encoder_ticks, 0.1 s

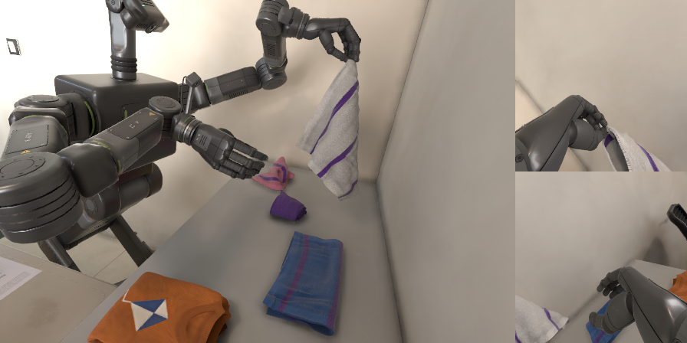R joints 90 35 -77 139 21 -98 158, 465 -35 1091, 62 69 -38, 74 -67 0, 40, tips 15 19 124, 21 74 126, 4 74 126, -13 75 122, -28 76 109. L joints 119 35 -71 97 36 -100 63, 582 213 1303, 59 24 -77, -71 -29 -64, 0, tips 14 -46 122, 21 -59 126, 4 -51 123, -13 -51 122, -28 -54 109. Torso joints 241. Base. Camera 715 -563 1304, -38 83 -40, 89 45 9
3074,2451,1170,3632,2291,938,3851,40,15,19,124,21,74,126,4,74,126,-13,75,122,-28,76,109,3400,2443,1239,3154,2456,907,2770,0,14,-46,122,21,-59,126,4,-51,123,-13,-51,122,-28,-54,109,241,0,0,2048

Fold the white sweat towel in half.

3077,2450,1173,3632,2294,937,3850,40,15,20,124,21,74,126,4,74,125,-13,75,122,-28,76,109,3419,2402,1207,3121,2440,873,2800,0,17,-60,116,20,-46,121,4,-50,122,-13,-51,122,-27,-53,109,240,0,0,2048
